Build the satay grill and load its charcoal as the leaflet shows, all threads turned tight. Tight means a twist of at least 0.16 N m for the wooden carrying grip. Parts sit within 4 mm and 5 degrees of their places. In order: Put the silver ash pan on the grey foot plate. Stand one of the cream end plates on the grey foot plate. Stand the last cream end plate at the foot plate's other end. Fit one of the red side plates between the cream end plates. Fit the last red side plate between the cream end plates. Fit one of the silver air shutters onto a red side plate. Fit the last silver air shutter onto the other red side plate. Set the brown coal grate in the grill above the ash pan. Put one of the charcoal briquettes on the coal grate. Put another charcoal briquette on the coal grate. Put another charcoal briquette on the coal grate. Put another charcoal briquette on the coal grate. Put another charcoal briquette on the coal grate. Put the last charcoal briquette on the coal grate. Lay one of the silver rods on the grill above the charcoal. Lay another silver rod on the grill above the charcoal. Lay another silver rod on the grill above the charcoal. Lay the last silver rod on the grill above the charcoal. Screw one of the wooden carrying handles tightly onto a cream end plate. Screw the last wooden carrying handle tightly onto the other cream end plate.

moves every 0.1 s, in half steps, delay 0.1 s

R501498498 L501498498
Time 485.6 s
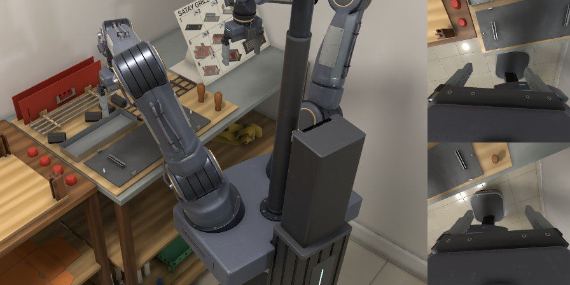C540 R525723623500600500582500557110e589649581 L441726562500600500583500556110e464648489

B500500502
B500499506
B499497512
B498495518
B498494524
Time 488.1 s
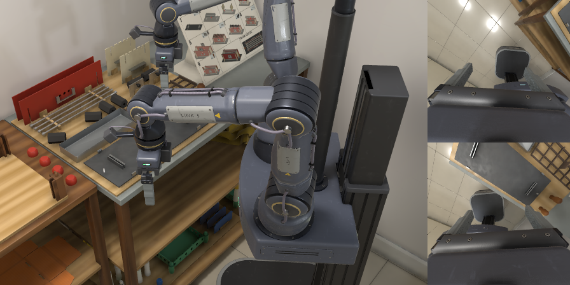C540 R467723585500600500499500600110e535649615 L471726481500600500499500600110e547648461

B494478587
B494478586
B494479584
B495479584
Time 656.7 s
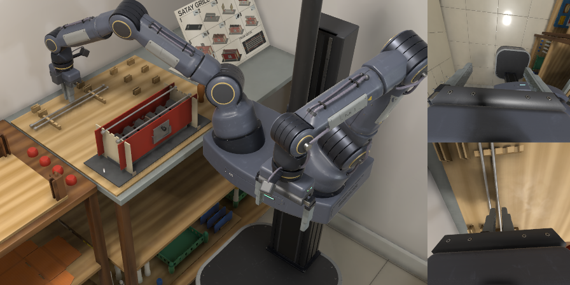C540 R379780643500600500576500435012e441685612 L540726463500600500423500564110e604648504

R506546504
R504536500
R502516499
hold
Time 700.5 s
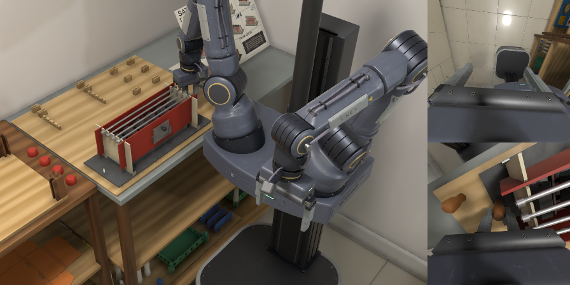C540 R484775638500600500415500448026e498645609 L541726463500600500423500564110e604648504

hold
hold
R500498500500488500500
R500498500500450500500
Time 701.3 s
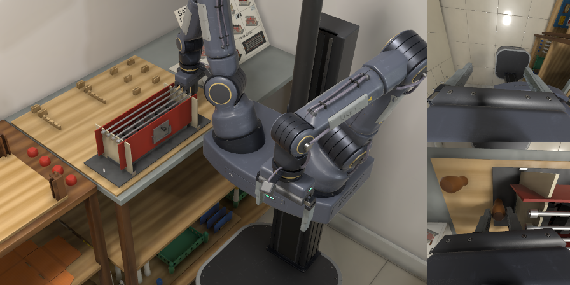C540 R484775638500600500462500407032e499645610 L541726463500600500423500564110e604648504

R501500502500388500500
R500500500500390500500
R502498499500388500500
R503498501500390500500
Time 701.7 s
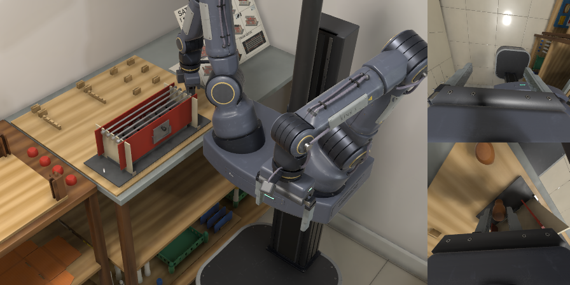C540 R484775638500600500540500408032e501645611 L541726463500600500423500564110e604648504

R502500499500388500500
R500500500500390500500e529502517
R500500500500390500500
R501498502500392500500
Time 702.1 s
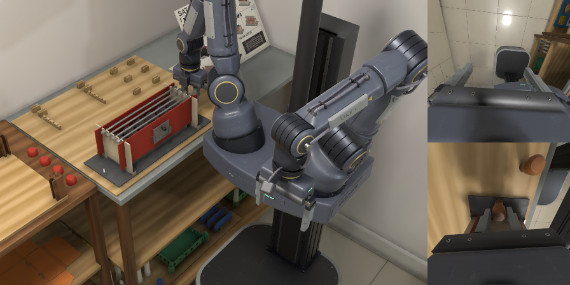C540 R484775638500600500594500466032e507646614 L541726463500600500423500564110e604648504

R501498502500390500500
R500500500500390500500
R500500500500390500500
R502500499500390500500e554516535
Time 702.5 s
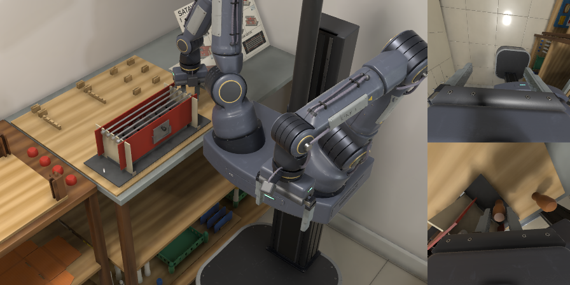C540 R484775638500600500590500544032e515647620 L541726463500600500423500564110e604648504

R501498502500390500500
R503498501500390500500
R500498500500392500500
R500500500500390500500
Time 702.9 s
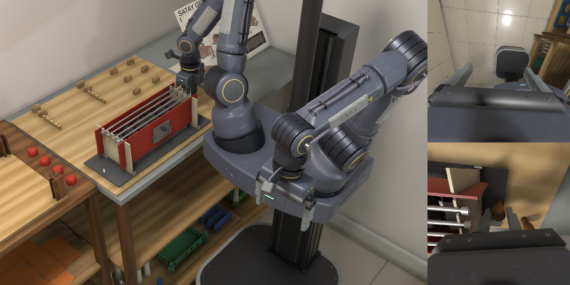C540 R484775638500600500532500595032e527652628 L541726463500600500423500564110e604648504

R500500500500388500500
R500500500500388500500e556544548
R500500500500390500500
R501500502500390500500
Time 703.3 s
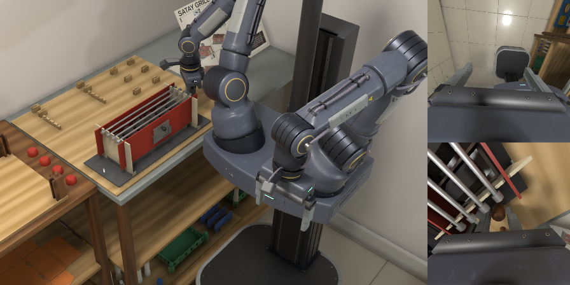C540 R484775638500600500453500588032e539661637 L541726463500600500423500564110e604648504

R500498500500390500500
R500498500500392500500
R500500500500392500500
R502500499500388500500e533552535
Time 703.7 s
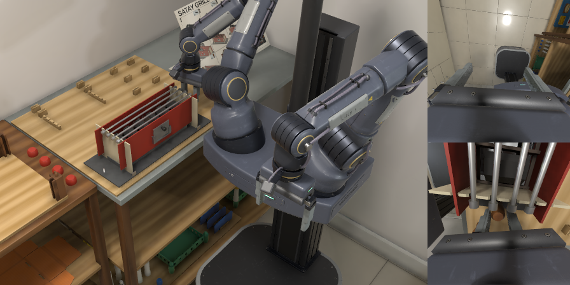C540 R484775639500600500404500528032e547671645 L541726463500600500423500564110e604648504

R502500499500390500500
R500500500500390500500
R500498500500388500500
R500498500500388500500e524550526
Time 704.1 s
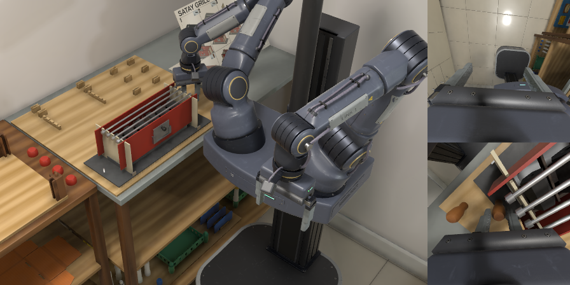C540 R484775638500600500413500451032e552681651 L541726463500600500423500564110e604648504

R502500499500400500500
R500500500500438500500
R500500500500476500500
hold
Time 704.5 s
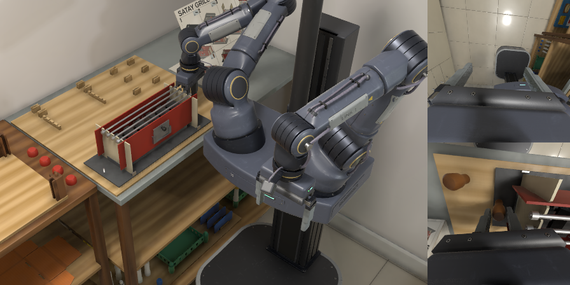C540 R484775638500600500454500411032e554687654 L541726463500600500423500564110e604648504

R500500500500500500467
hold
hold
hold
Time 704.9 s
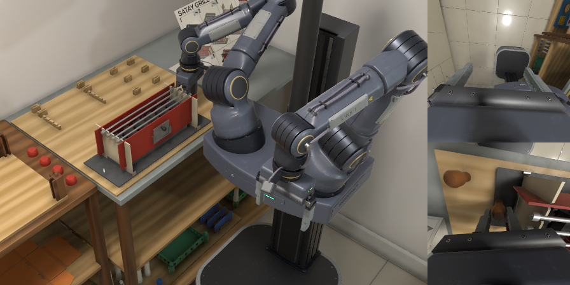C540 R484775638500600500454500411027e554687654 L541726463500600500423500564110e604648504

hold
hold
R500498500500512500500
R500500500500550500500
R500500500500588500500
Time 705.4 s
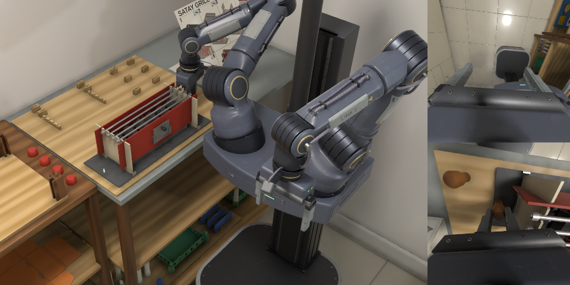C540 R484775638500600500449500414026e554685653 L541726463500600500423500564110e604648504

R500500500500608500500e486458478
R500500500500612500500
R500500500500610500500
R500500500500610500500e475452473
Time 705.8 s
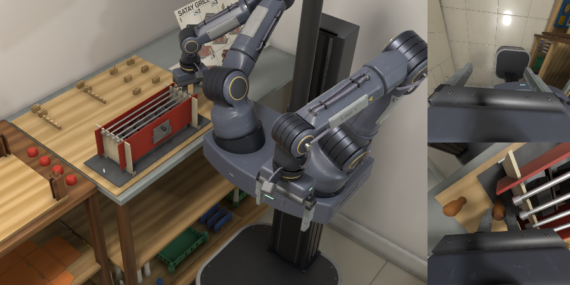C540 R484775639500600500403500475026e550675648 L541726463500600500423500564110e604648504

R500500500500610500500
R500500500500610500500
R499500498500612500500e463452467
R499500498500610500500
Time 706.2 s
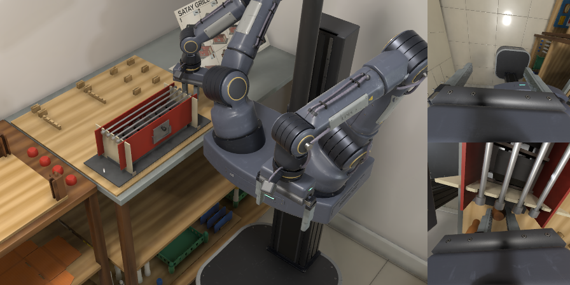C540 R484775638500600500414500551026e543665641 L541726463500600500423500564110e604648504

R500500500500610500500
R498500501499610498500
R498500501499610498500
R498500501499612498500e445462458
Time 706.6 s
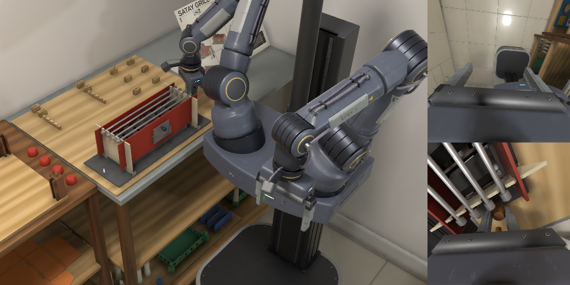C540 R484775638500600500477500597026e533655632 L541726463500600500423500564110e604648504

R498500501499610498500
R498500501499610498500
R498500501500610500500
R498500501500610500500
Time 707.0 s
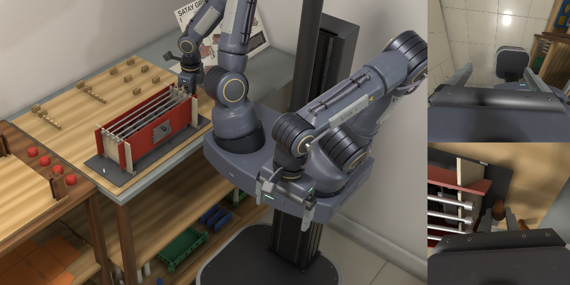C540 R484775638500600500553501584026e521649623 L541726463500600500423500564110e604648504

R498500501500612500500e447484466
R498500501499610498500
R499500503499610498500
R499500503500612500500
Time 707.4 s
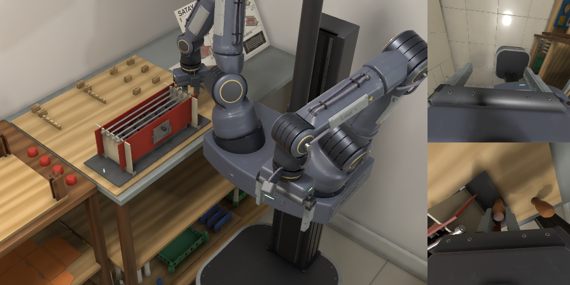C540 R484775638500600499598500520026e511646617 L541726463500600500423500564110e604648504

R499500503502610499500
R499500503501610497500
R499500503499610498500
R499500503500612500500
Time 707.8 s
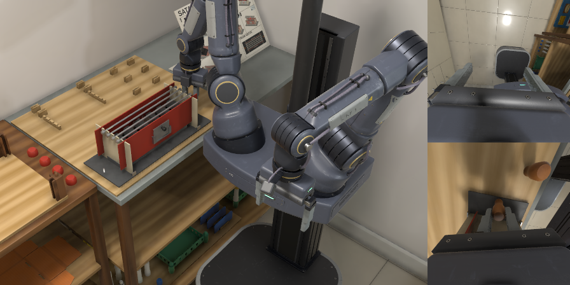C540 R484775638500600500583500444026e504645612 L541726463500600500423500564110e604648504

R501500502500612500500
R501500502499610498500
R501500502499612498500
R500500500500612500500
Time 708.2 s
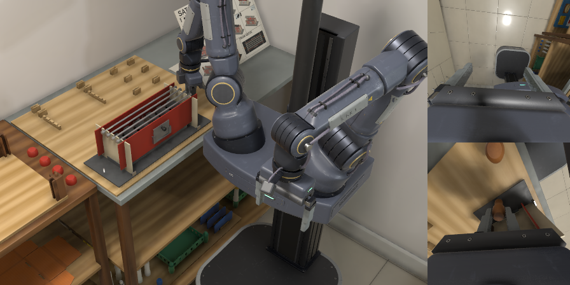C540 R484775638500600500518500402027e499646610 L541726463500600500423500564110e604648504

R498500501500614500500
R500500500500614500500
R501500502500612500500
R502500499500604500500
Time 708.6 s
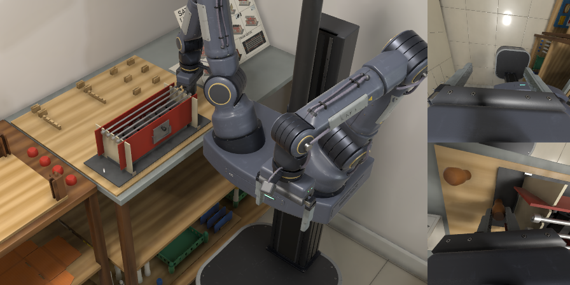C540 R484775638500600500442500419027e498646609 L541726463500600500423500564110e604648504

R502500499500564500500
R502500499500524500500
hold
hold
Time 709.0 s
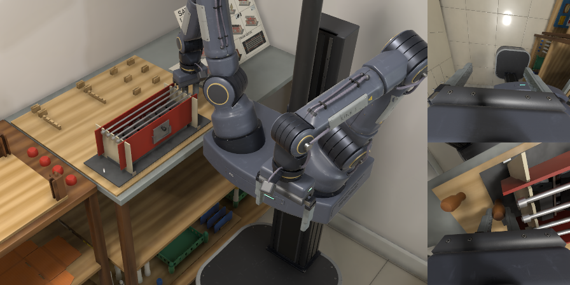C540 R484775639500600500416500446026e497646609 L541726463500600500423500564110e604648504

R500500500500504500510
R500500500500504500507
hold
hold
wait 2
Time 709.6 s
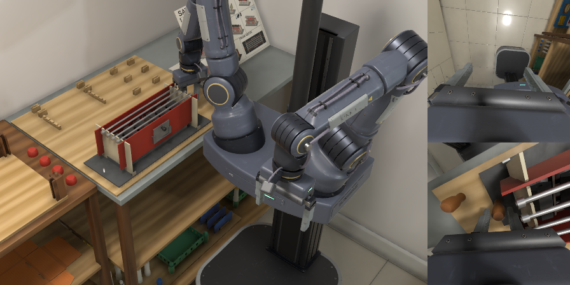C540 R484775638500600500415500447033e497646609 L541726463500600500423500564110e604648504

hold
hold
R500486500e508496485
R500474500e513492469
R503470501500498500500e515492463
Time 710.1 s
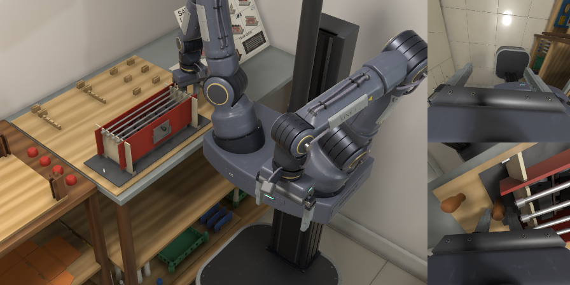C540 R483773638500600500415500447033e499645605 L541726463500600500423500564110e604648504

R503466501e520494460
R506444504498490501500e533492438
R512424505500478500513e540494419
R521430510500462500500e537496432
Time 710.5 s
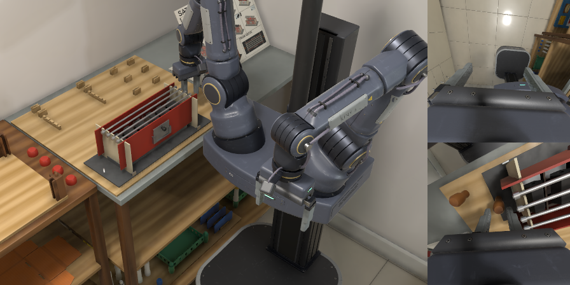C540 R484764639500600500418500443033e505643593 L541726463500600500423500564110e604648504

R527450513500448500500
R533476517500436500500
R539494518500426500500
R542512517499424498500
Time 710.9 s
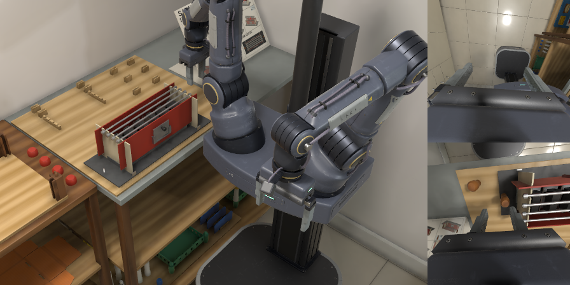C540 R491755642500600500452500412046e511643588 L541726463500600500423500564110e604648504

R544522516499422498500
R544530516500422500500
R543536514500422500500
R542538512500424500500
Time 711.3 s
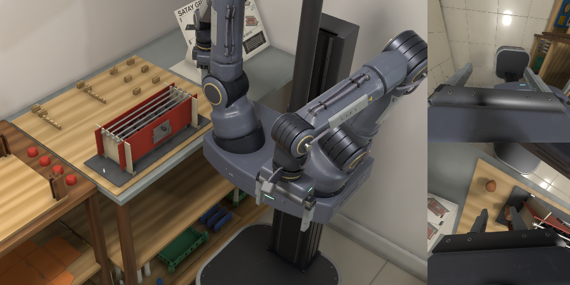C540 R499760645500600500500500400046e511643596 L541726463500600500423500564110e604648504

R539538511500428500500
R534530510502440499500
R523520506502458499500
R513510503
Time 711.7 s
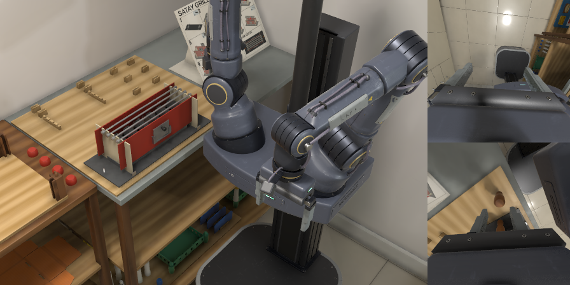C540 R507767647500600500545500411046e509644604 L541726463500600500423500564110e604648504

R504504500500494500500
hold
hold
R500518500
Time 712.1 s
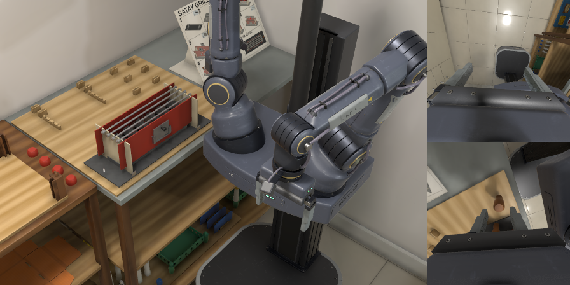C540 R507768647500600500550500413046e509644604 L541726463500600500423500564110e604648504

R500536500498500501500
R501538502499500498500
R502528504
R503524501
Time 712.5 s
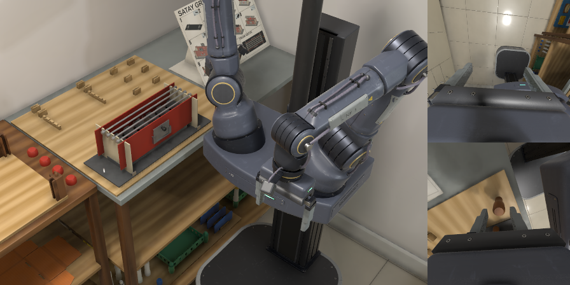C540 R507774647500600500550500413046e501646613 L541726463500600500423500564110e604648504

R502520499
R502512499
hold
hold
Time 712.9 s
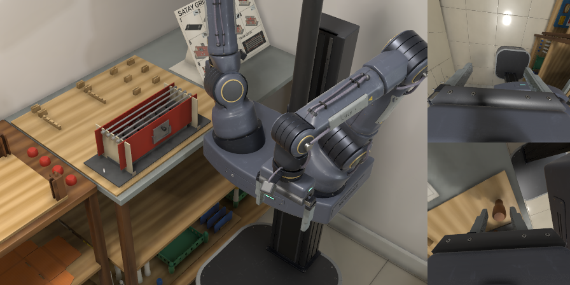C540 R508778647500600500550500413046e504647617 L541726463500600500423500564110e604648504

R500500500500500500460
R500500500500500500460
R502500499500500500460
R502498499500500500460
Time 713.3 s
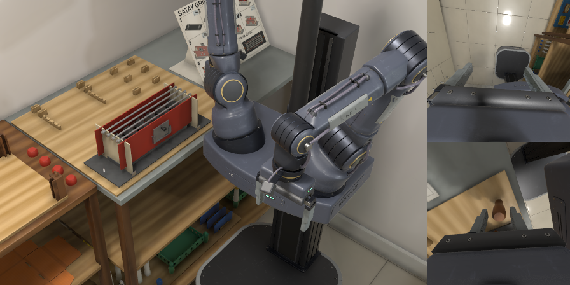C540 R508778647500600500550500413036e504647617 L541726463500600500423500564110e604648504

R500498500500500500471
hold
hold
hold
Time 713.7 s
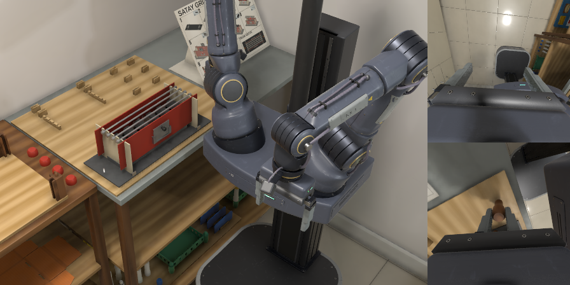C540 R508778647500600500550500413026e504647617 L541726463500600500423500564110e604648504

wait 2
R503490501
R501482502e461498473
R500480500e465498471
R499480498e493494474
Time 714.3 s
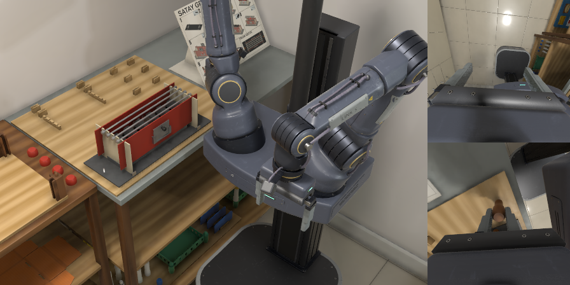C540 R508775647501600500550500413026e498646613 L541726463500600500423500564110e604648504

R499472498499500503500
R500458500499498503500
R498442501
R496438500502494499500
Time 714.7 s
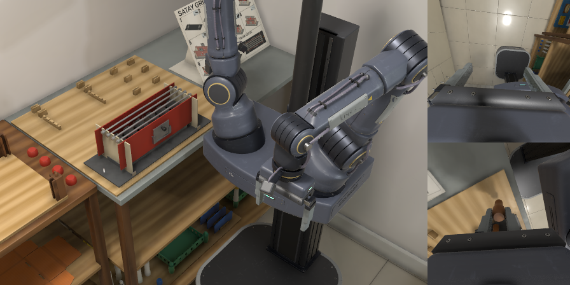C540 R507767647499600500550500414026e508643603 L541726463500600500423500564110e604648504

R487442497502490499500
R479448495500484500500
R471450492498480501500
R463456490498474501500
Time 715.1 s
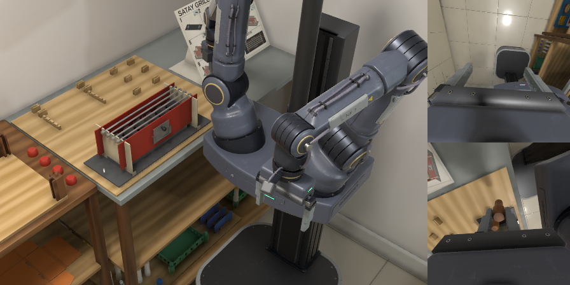C540 R503755645500600500559500419026e518643590 L541726463500600500423500564110e604648504

R456458489500468500500
R451462487500462500500
R443466484500456500500
R436470481498450501500
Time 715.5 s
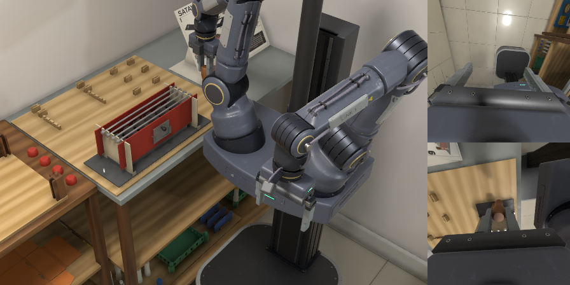C540 R493747643500600501578500438026e526644587 L541726463500600500423500564110e604648504

R434474480498446501500
R430478477498442501500
R430484477500440500500
R428488474500436500500
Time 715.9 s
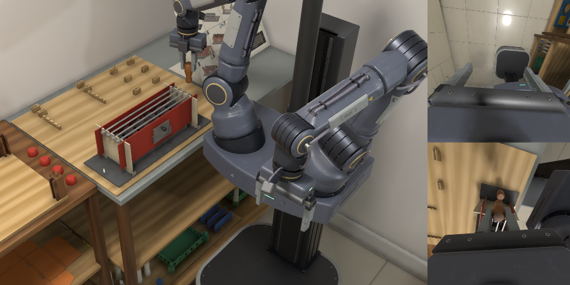C540 R479742638501600500597499475026e529645592 L541726463500600500423500564110e604648504

R428490474498434501500
R427492472498434501500
R429496471498434501500
R434498471501434502500
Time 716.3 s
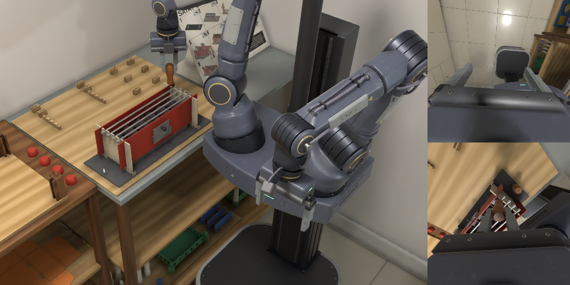C540 R463741632501600500597499523026e524644602 L541726463500600500423500564110e604648504

R438498471501436502500
R445498472498438501500
R448498473498440501500
R451500474500442500500
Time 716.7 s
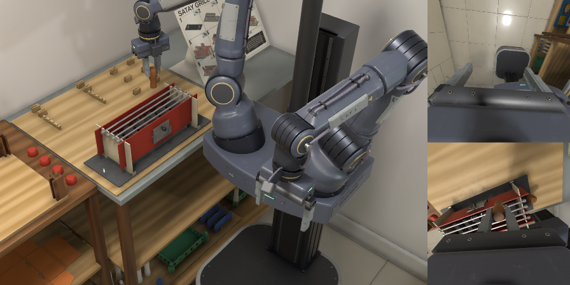C540 R451740626500600500577500564026e517644608 L541726463500600500423500564110e604648504

R452500473501442502500
R454498472501440502500
R458498470498440501500
R460498471498442501500
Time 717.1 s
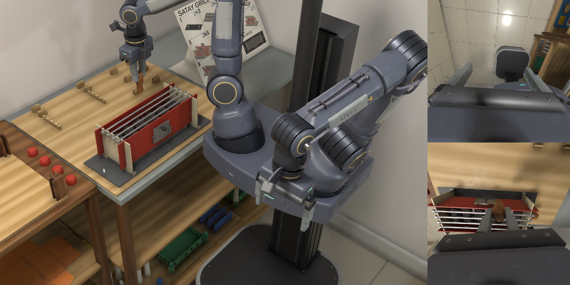C540 R441740620500600500543500590026e510645612 L541726463500600500423500564110e604648504

R459498469500442500500
R462498470500442500500
R464500469500442500500
R467500470498440501500
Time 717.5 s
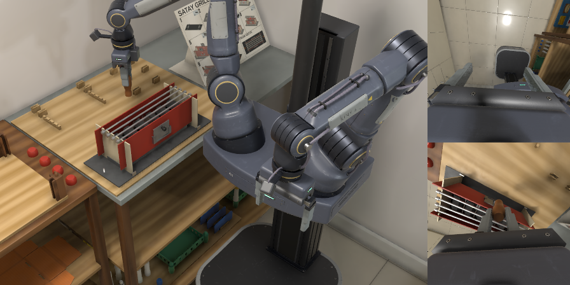C540 R433740613500600500502500600026e502646613 L541726463500600500423500564110e604648504

R470498468498440501500
R472496467499442503500
R472498467501442502500
R475498468500442500500
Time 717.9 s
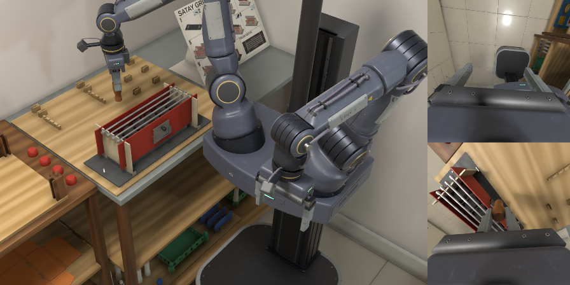C540 R426740606500600500460500592026e496647613 L541726463500600500423500564110e604648504

R476498467500440500500
R478498466500442500500
R482498464500440500500
R482498464498440501500
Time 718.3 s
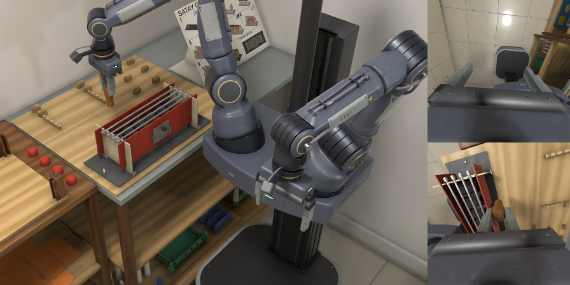C540 R421740599500600500425500567026e491648612 L541726463500600500423500564110e604648504

R484498465498440501500
R486498464501442502500
R490498463501440502500
R490498458498434501500
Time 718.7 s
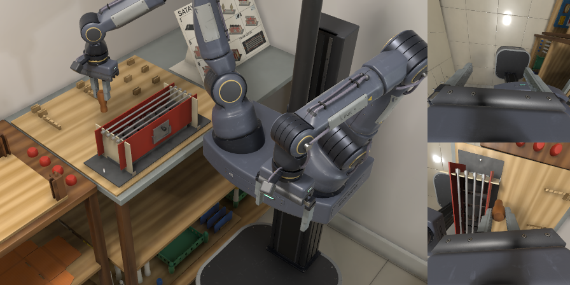C540 R418740591500600500404500528026e486649611 L541726463500600500423500564110e604648504

R492498457498430501500
R493500452500424500500
R497502450500422500500
R500504448500420500500
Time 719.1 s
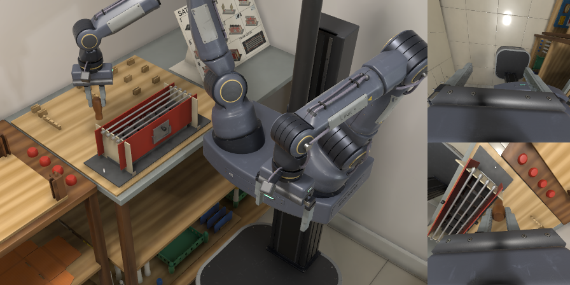C540 R416740581500600500403500475026e482650609 L541726463500600500423500564110e604648504

R504506446498420501500
R508510449498426501500
R511512452500428500500
R513518455500434500500
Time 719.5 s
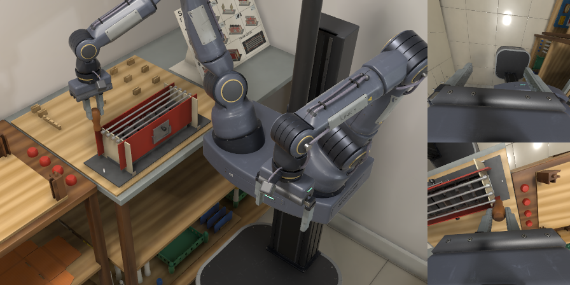C540 R417743570501600500430500428026e478651606 L541726463500600500423500564110e604648504

R511522461500444500500
R510526470498456501500
R509528478498466501500
R508538485498478501500
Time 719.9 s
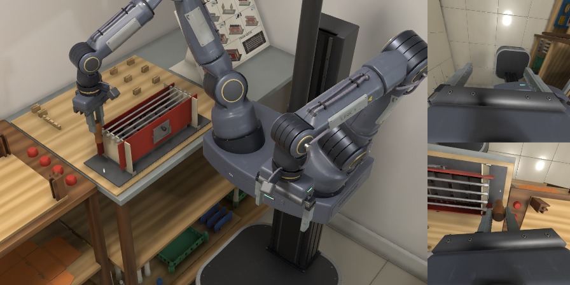C540 R419748563500600500459500409026e474652604 L541726463500600500423500564110e604648504

R504550491500490500500
R504560498500496500500
R503568501
R501560502
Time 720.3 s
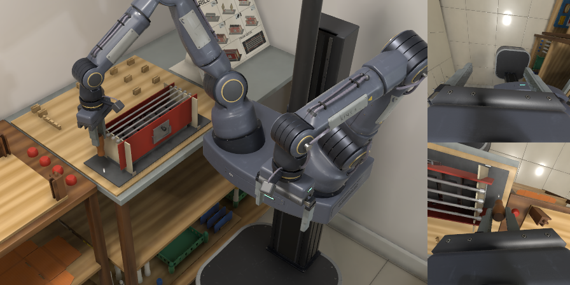C540 R419760562501600500464500407026e468655601 L541726463500600500423500564110e604648504

R501548502
R501532502
R503524501
R503514501
